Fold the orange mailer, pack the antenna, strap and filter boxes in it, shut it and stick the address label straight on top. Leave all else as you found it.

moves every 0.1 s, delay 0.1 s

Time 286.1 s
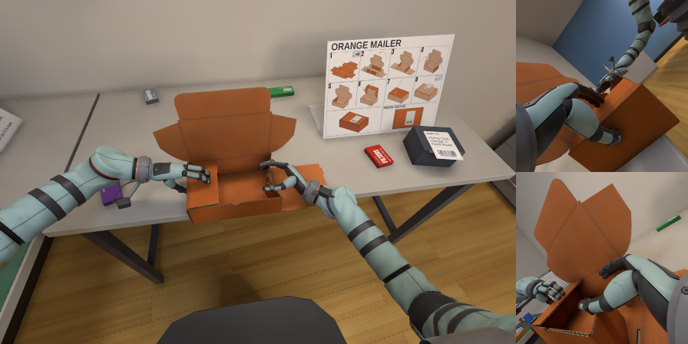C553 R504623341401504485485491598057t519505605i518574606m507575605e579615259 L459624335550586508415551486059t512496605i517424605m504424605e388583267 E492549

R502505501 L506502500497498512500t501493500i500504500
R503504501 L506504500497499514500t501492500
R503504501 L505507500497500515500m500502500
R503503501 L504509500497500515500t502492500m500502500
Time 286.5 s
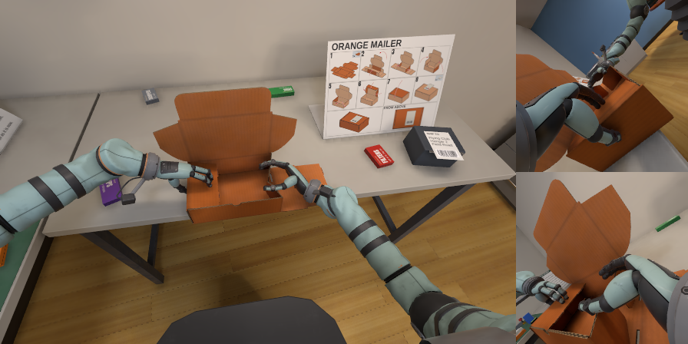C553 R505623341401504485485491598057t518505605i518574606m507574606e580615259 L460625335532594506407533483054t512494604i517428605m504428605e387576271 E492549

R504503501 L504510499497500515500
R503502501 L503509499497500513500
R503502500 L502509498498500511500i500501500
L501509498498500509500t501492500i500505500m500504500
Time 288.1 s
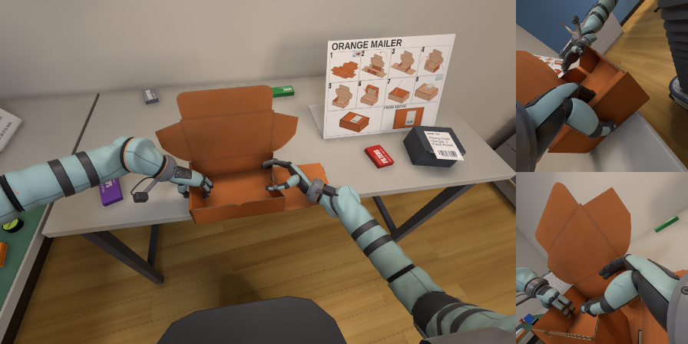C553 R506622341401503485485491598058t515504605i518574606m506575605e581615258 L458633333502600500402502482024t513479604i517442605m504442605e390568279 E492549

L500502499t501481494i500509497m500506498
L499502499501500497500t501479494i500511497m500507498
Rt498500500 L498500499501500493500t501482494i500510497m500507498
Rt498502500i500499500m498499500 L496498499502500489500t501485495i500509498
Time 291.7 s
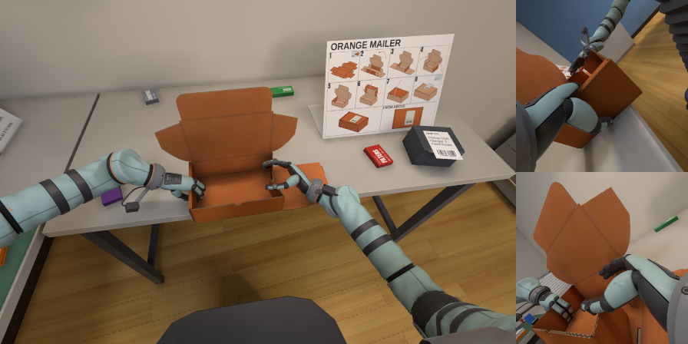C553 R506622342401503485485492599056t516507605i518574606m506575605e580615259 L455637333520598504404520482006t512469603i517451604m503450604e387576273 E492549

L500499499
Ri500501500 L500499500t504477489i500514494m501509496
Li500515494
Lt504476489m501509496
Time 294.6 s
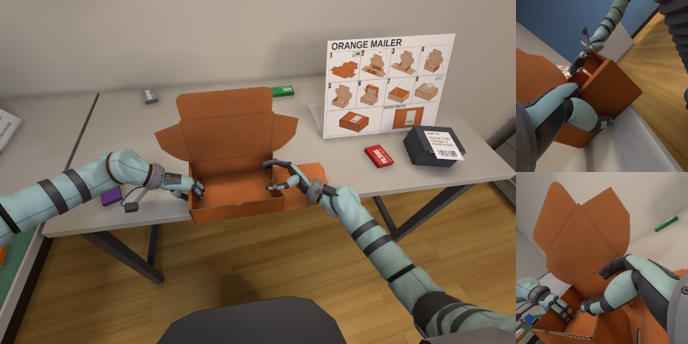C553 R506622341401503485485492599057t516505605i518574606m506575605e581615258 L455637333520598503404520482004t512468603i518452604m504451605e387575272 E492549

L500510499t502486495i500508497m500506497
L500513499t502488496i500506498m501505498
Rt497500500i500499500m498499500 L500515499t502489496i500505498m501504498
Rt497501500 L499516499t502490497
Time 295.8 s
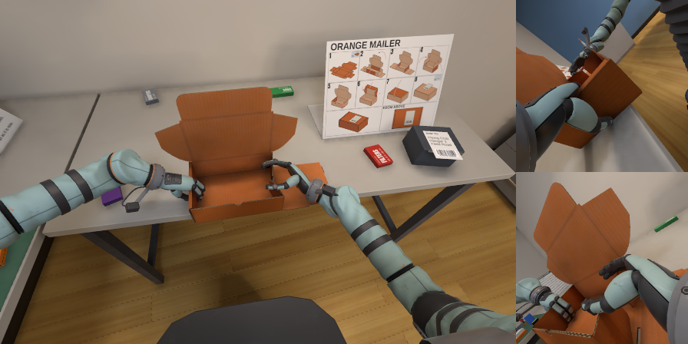C553 R506622342401503485485491598056t516507605i518574606m505576605e580615260 L455637334520598504404521482006t512470604i518451604m504451605e387576273 E492549

L499517499t501496499
Rt497497500 Lt501497500i499500500
L499517499t501497500m500501500
L499518499t501498499
hold
Lt500498499
Li501500500
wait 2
L499513499
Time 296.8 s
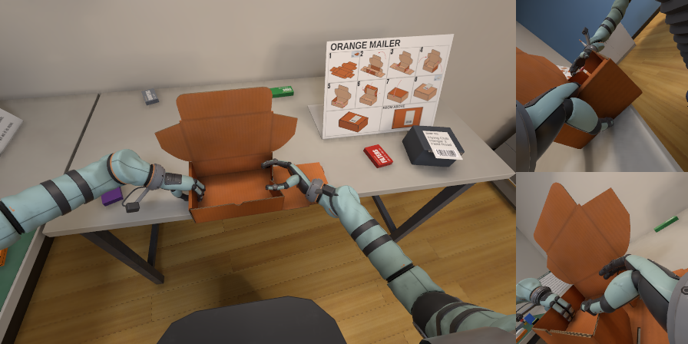C553 R506622342401503485485491598056t516506605i518574606m505576605e580615260 L455637334521598504404521482008t512471604i518450605m504451605e387576273 E492549

R499502502 L499508499
R499500502 L499505499
R499499501 L499503499
R499499501 L499502499
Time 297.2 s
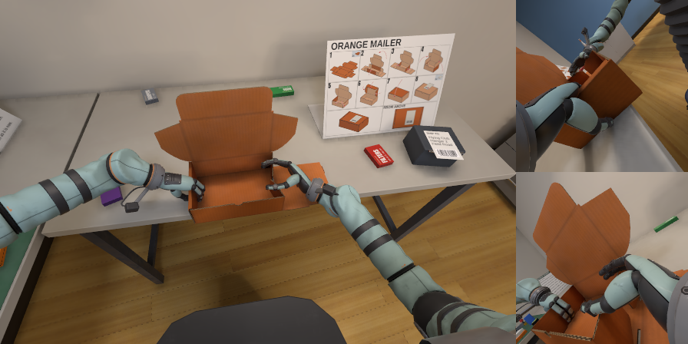C553 R506621341401503485485492599058t514505605i518574606m505575605e581615259 L455637333520598503404521482008t512471604i518450605m504451606e387576272 E492549

R499499501i500501500
R499499500
hold
Rt499499500
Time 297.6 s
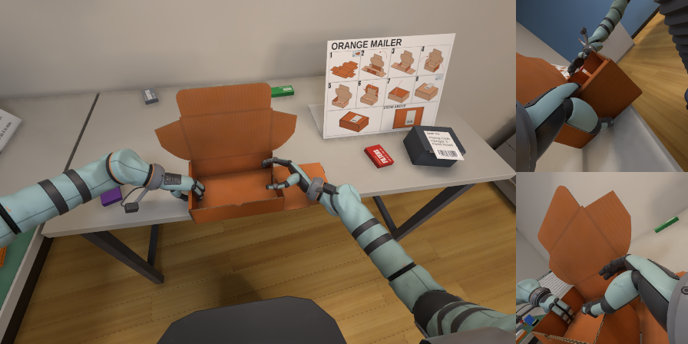C553 R506621341401503485485492599058t513504605i518575606m504576605e581614259 L455637332520598503404520482008t512471604i518450605m504451606e387575271 E492549

hold
hold
Rt500499500
R500499499500500500500 L500499499
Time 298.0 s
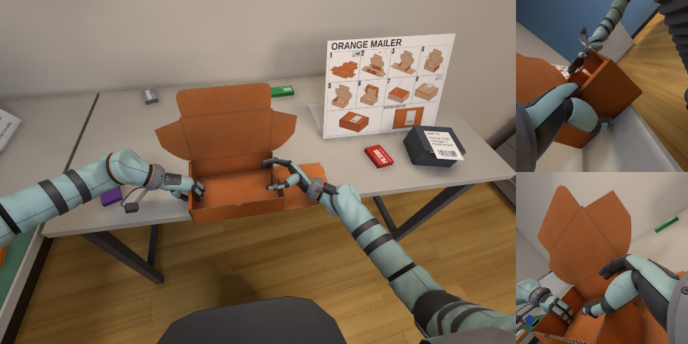C553 R506621341401503485485492599059t513503605i518575606m504576605e581614259 L455637332520598503404520482008t512471604i518450605m504451606e387575271 E492549

Rm498500501
hold
Rm498499500
hold
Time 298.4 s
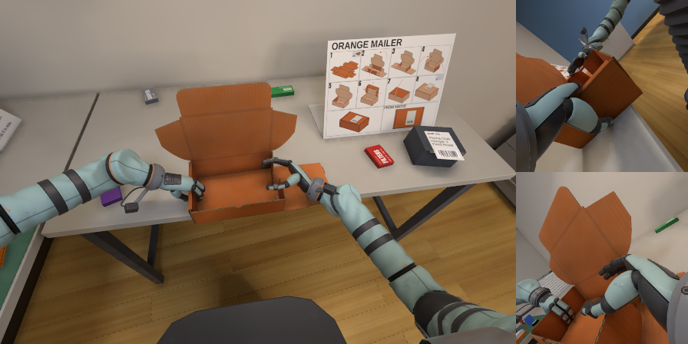C553 R506621341401503485485491599060t513503605i518575606m503577606e581614258 L455637332520598503404520482008t512471604i518450605m504451606e387575271 E492549

hold
R499499500 L499501499
R498498500 L499502498
R499498500m499499500 L499503498
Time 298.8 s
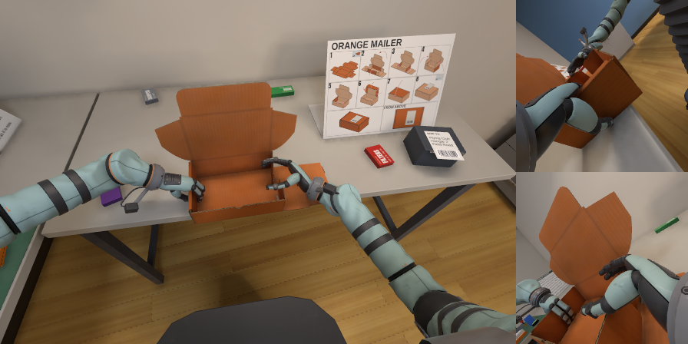C553 R506620341401503485485491599060t513503605i518575606m503576605e581614259 L455637332520598503404520482008t512470604i518450605m504451606e387575271 E492549

R499498500m500499500
Rm500499500
Lt501499500
Rm500499500
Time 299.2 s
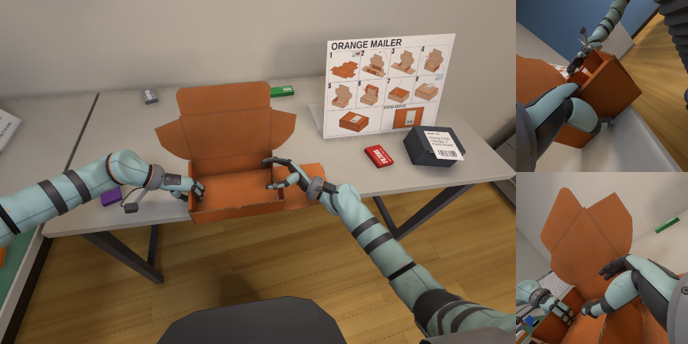C553 R506620342401503485485492599060t513503605i518575606m503575605e581614259 L455637332520598503404520482008t512470604i518450605m504451606e387575271 E492549

Rm501499500
hold
R499499498
hold
hold
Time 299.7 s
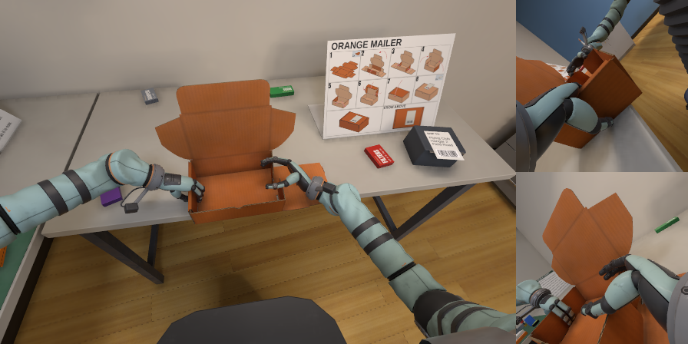C553 R505620341401503485485492599060t513503605i518575606m504575605e581614259 L455637332520598503404520482008t512470604i518450605m504451606e387575271 E492549

L499505498
L499508498t500495499i499502499m500503499
Rm499500500 L499509498t501493498i499504499
L499511498
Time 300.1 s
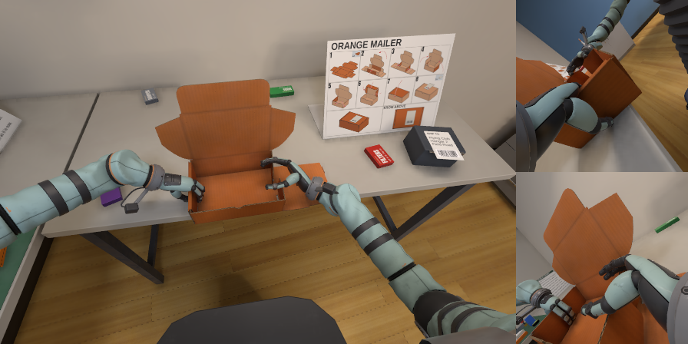C553 R505620341401503485485492599060t513503605i518575606m504575605e581614259 L455637332520598503404520482007t513470604i518450605m504451606e387576271 E492549

L499512498
L498513498
L498514498
L499515498
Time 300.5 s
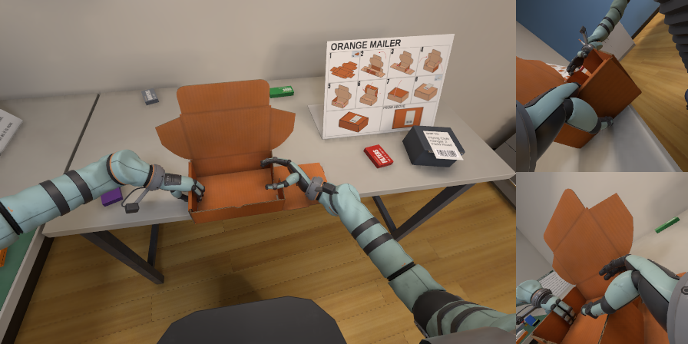C553 R505620342401503485485492599060t513503605i518575606m503575605e580614260 L455638333520598504404521482006t513469604i517451605m504451605e387576272 E492549

R499499501m500501500
hold
hold
R506497504500498499500t500499500i500502500m500501500 Lt501489497i500506498m500504498
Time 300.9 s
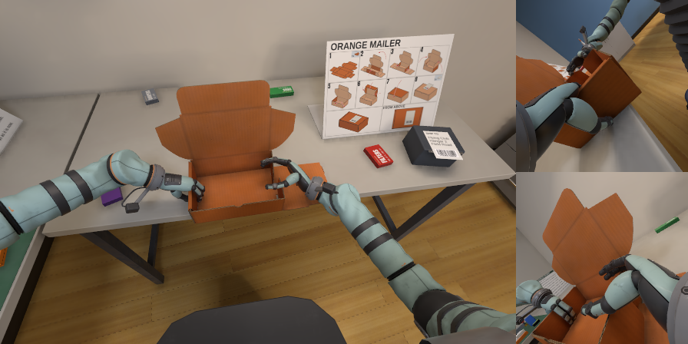C553 R505620342401503485485492599060t513503605i518575606m503576605e581614260 L455638333520598504404521482006t513469604i517451605m504451605e387576272 E492549

R512493506501497498500 L499514498500500501500t502484494i500509496m500506497
R511488504504499495500 L499513498500500502500t502483494
R508483502507501492500 L499513498500500502500t502483493i499509496m500507497
R508484500510501490500 L499512498500500502500
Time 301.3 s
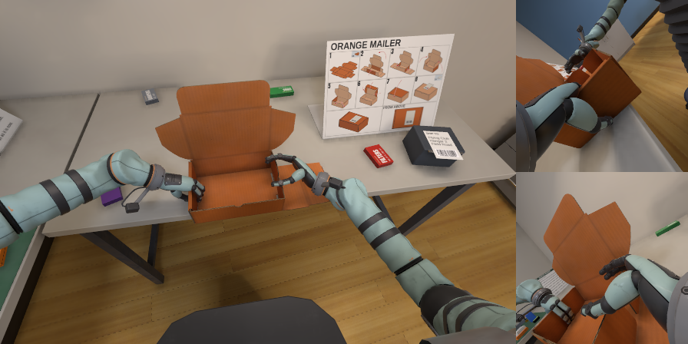C553 R509618343402507483482490598062t513502605i518577606m503577605e585612262 L455638333519598504404519482005t513469604i518452604m503451605e387576272 E492549

R509488499512502488500 L499512498500500502500
R510491499513503487500 L499511498500500502500
R510492498512502487500 L499511498500500503500
R510492498512502487500
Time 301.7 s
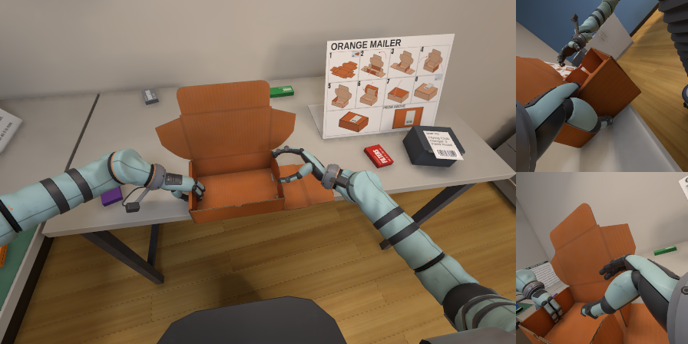C553 R514613343405529490482474595062t513502605i518577606m503577605e595607261 L455638333517599503403517482004t512468603i517451604m503451605e387575273 E492549

R510492498513502487500
R510492498513502487500
R510492498513503487500
R510492498512503487500
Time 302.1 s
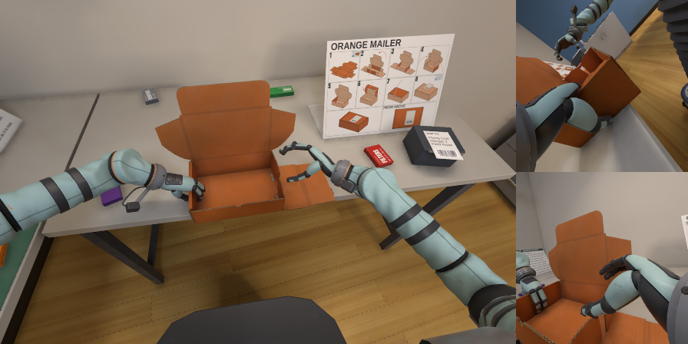C553 R519610342412547499479462590062t513502605i518577606m503577605e600604260 L455638333516599503403517482004t512468603i517451604m503451606e387575273 E492549

R509492498512502487500
R509492498513502487500
R509492498513502487500
R509493497512502487500
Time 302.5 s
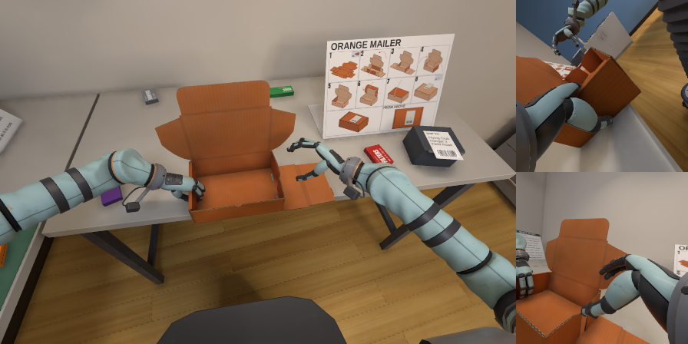C553 R524608342423562513474450582062t513502605i518577606m503577605e606599259 L455638333516599503403517482004t512468603i517451604m503451605e387575273 E492549

R509494497512502487500
R509495497512502487500
R509496496512501487500
R509499495511500486500
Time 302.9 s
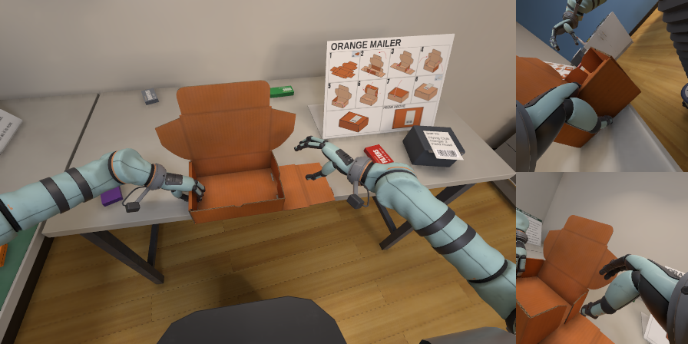C553 R528606341437572528465441573062t513502605i518577606m503577605e608599255 L455638333516599503403517482004t512468603i517451604m503451605e387575273 E492549

R509501495511500486500
R509503494511499485500
R509506493510498485500
R509509492509498485500
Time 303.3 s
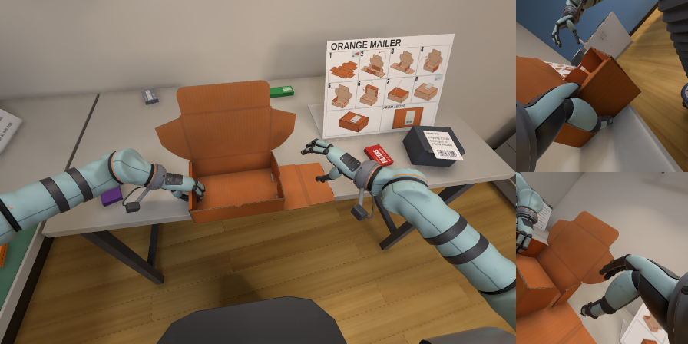C553 R533607339453578541452438562062t513502605i518577606m503577605e610598251 L455638333516599503403517482004t512468603i517451604m503451606e387575273 E492549

R509511491509497484500
R508512490508496484500
R508513490508496484500
R509514490508497484500e503498487
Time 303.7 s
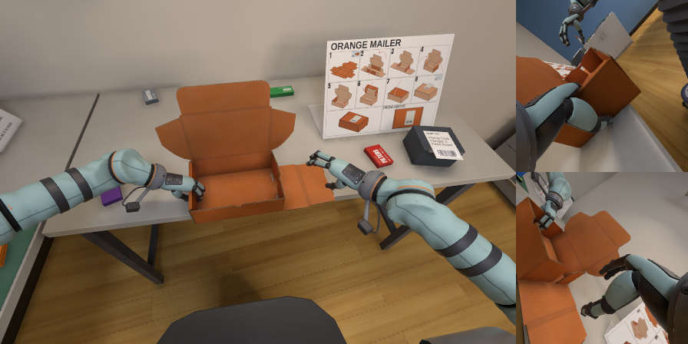C553 R538612335470581551435444551062t513502605i518577606m503577605e613595247 L455638333516599503403517482004t512468603i517451604m503451606e387575273 E492549

R509513490508497484500e502498487
R509513490508496484500e503497488
R509513490508496484500e503497488
R509514490508497484500
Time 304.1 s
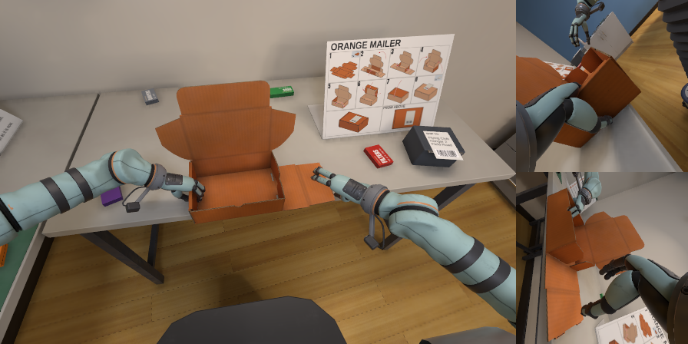C553 R544619330489578561419458540062t513502605i518577606m503577605e615593240 L455638333516599503403517482004t512468603i517451604m503451605e387575273 E492549

R509514490508497484500
R509514490508496484500
R509514490508496484500
R509514490508497484500
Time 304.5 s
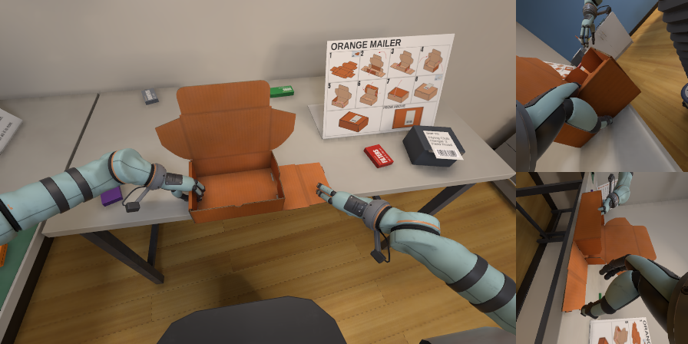C553 R548624326502572569409472531062t513502605i518577606m503577605e615593235 L455638333516599503403517482004t512468603i517451604m503451606e387575273 E492549

R509514490508497484500
R510514490508497484500
R509513491507497485500
R505507494504498490500
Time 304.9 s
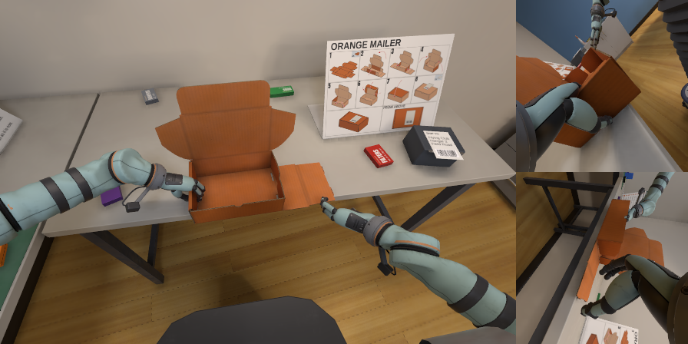C553 R553630322514561578403491524062t513502605i518577606m503577605e614593228 L455638333516599503403517482004t512468603i517451604m503451605e387575273 E492549

R501502498
hold
R499499501500500500500
R499501501501500500500
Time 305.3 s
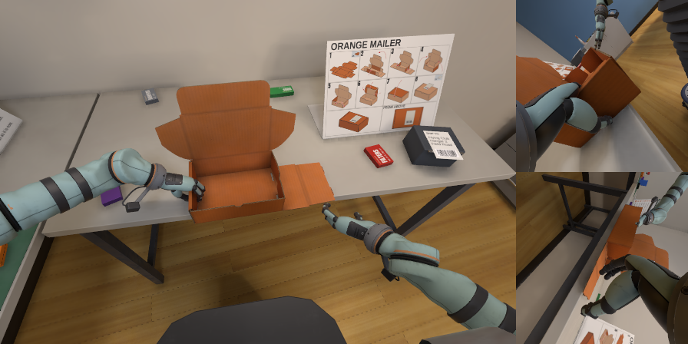C553 R554632320518556581403499522062t513502605i518577606m503577605e614593226 L455638333516599503403517482004t512468603i517451604m503451606e387575273 E492549

R500513502505500499500
R500525503509500498500
R500530503510500497500
R499530503510500497500
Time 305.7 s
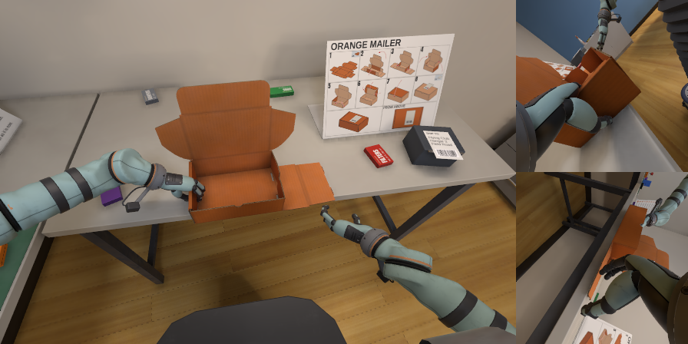C553 R554638321518550585402498522062t513502605i518577606m503577605e609597222 L455638333516599503403517482004t512468603i517451604m503451606e387575273 E492549

R498521508507500498500
R497511514504500499500
R496504519
R496498520500499500500
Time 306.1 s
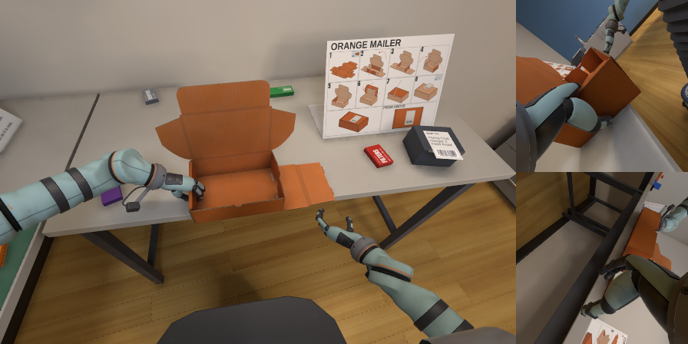C553 R554647325520539590402499522062t513502605i518577606m503577605e600604221 L455638333516599503403517482004t512468603i517451604m503451606e387575273 E492549

R499484515499493502500
R501471508498488504500
R500469505497485505500 L500511499
R498473504495484505500
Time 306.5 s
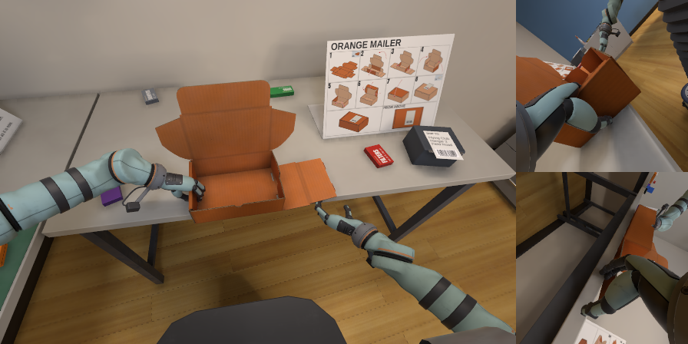C553 R553641331510540591401496513062t513502605i518577606m504577605e610599232 L455638333516599503403517482004t512468603i517451604m503451606e387574273 E492549

R496477505493484506500
R494481505492484506500
R493484505491484506500
R493485506491484505500
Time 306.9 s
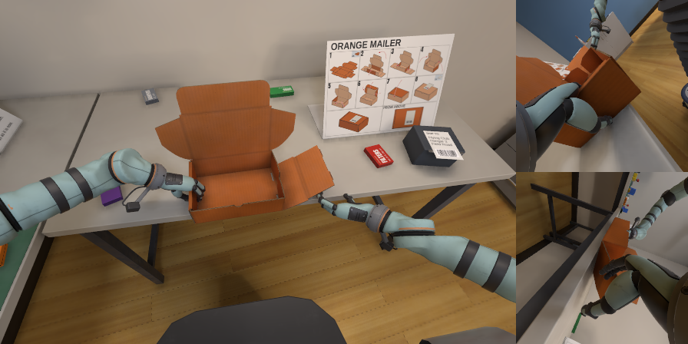C553 R551632332485548586401488490062t513502605i518577606m504576605e623579250 L455638333516599503403517482004t512468603i517451604m503451605e387575273 E492549

R493485506491485505500
R493486506490485506500
R491487506489485506500
R489488507488486506500m499501500
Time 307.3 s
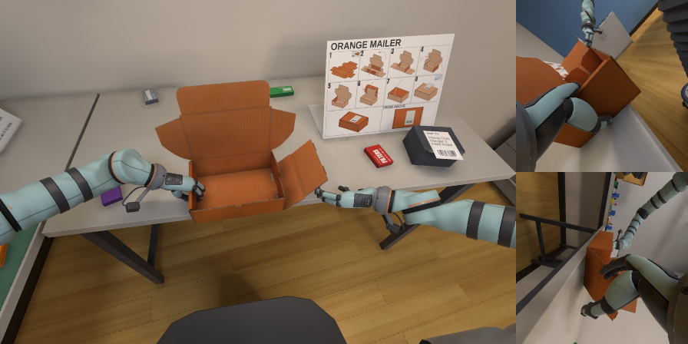C553 R547626334463557574407478470062t513502605i518577606m504576605e625563267 L455638333516599503403517482004t512468603i517451604m503451605e387575273 E492549

R487489508487488505500
R485491509486489505500
R484492509485490505500
R483492509485490505500
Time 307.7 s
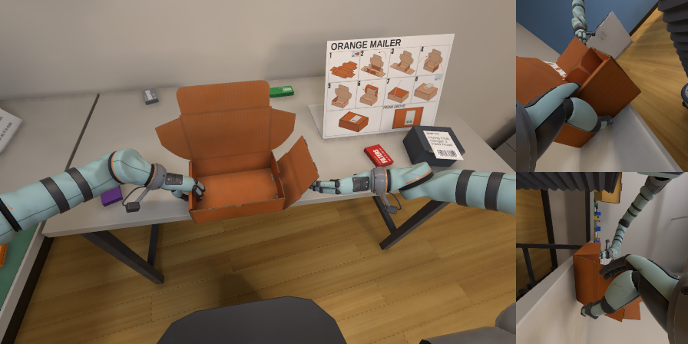C553 R541622337444565550418461458062t513502605i518577606m503576605e619557283 L455638333516599503403517482004t512468603i517451604m503451605e387575273 E492549

R482492509485491505500m500502500
R481492508484492505500
R478492507484494504500
R475493506484495503500
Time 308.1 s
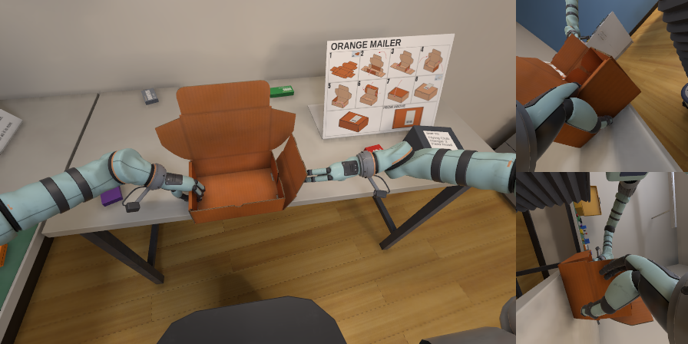C553 R534619339434569529426447458062t513502605i518577606m503577605e613559291 L455638333516599503403517482004t512468603i517451604m503451605e387575273 E492549

R474494504483496502500
R474495504483498501500
R473498505484499500500m500499500
R473502505484499498500
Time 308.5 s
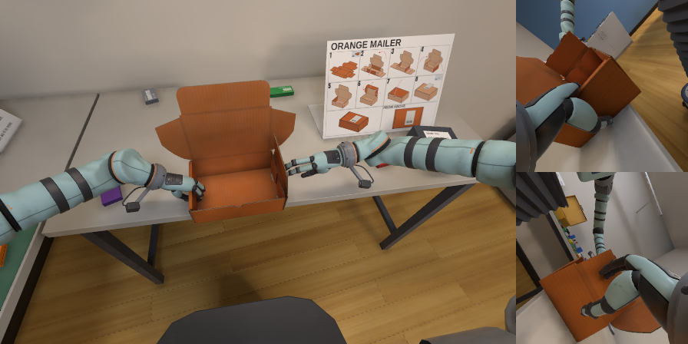C553 R523617341430571507430435469062t513502605i518576606m503578605e604561299 L455638333516599503403517482004t512468603i517451604m503451605e387575273 E492549

R474506505486500495500i499501499e476500517
R475509505489501491500i499502499
R479512504494501487500
R485513502498501486500
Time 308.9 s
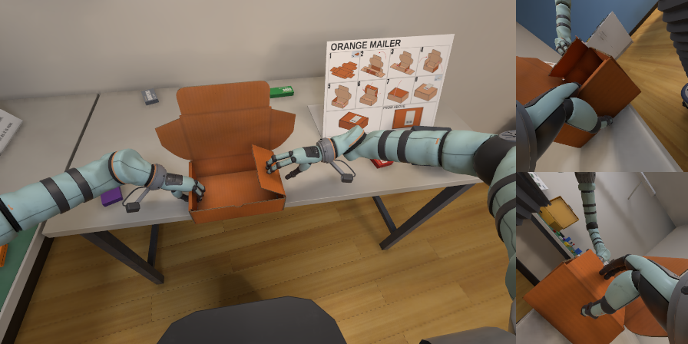C553 R512620342435576491426435483062t513502605i518576605m503576605e594562306 L455638333516599503403517482004t512468603i517451604m503451605e387575273 E492549

R492508501500501490500
hold
hold
hold
